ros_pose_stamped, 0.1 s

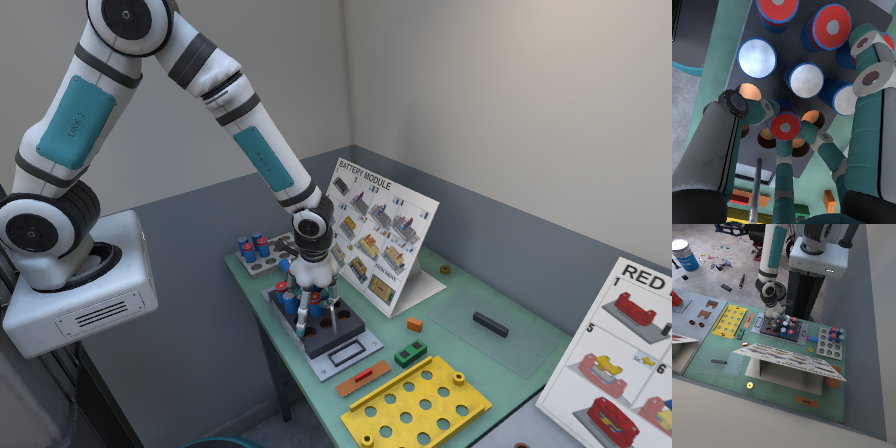R 469 -79 79, -1 22 -97, 88 -46 -12, 26, tips 0 -21 146, 89 -29 145, 13 17 146, -12 17 146, -90 -29 145. Base. Camera 234 -721 656, 38 78 -49, 87 -48 -10
pose: {position: {x: 0.4691, y: -0.0789, z: 0.0795}, orientation: {x: -0.852, y: -0.510, z: -0.054, w: 0.100}}
gripper: {position: 0.0262}
thumb: {thumb_x: 0.0000, thumb_y: -0.0211, thumb_z: 0.1457}
index: {index_x: 0.0893, index_y: -0.0290, index_z: 0.1452}
middle: {middle_x: 0.0128, middle_y: 0.0172, middle_z: 0.1460}
ring: {ring_x: -0.0120, ring_y: 0.0171, ring_z: 0.1460}
little: {little_x: -0.0898, little_y: -0.0294, little_z: 0.1450}
base: {forward: 0.0000, left: 0.0000, turn_left: 0.000}

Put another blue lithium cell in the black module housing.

pose: {position: {x: 0.4697, y: -0.0795, z: 0.0757}, orientation: {x: -0.852, y: -0.511, z: -0.054, w: 0.100}}
gripper: {position: 0.0116}
thumb: {thumb_x: 0.0000, thumb_y: -0.0051, thumb_z: 0.1371}
index: {index_x: 0.0889, index_y: -0.0290, index_z: 0.1453}
middle: {middle_x: 0.0045, middle_y: 0.0053, middle_z: 0.1384}
ring: {ring_x: -0.0034, ring_y: 0.0040, ring_z: 0.1381}
little: {little_x: -0.0894, little_y: -0.0294, little_z: 0.1452}
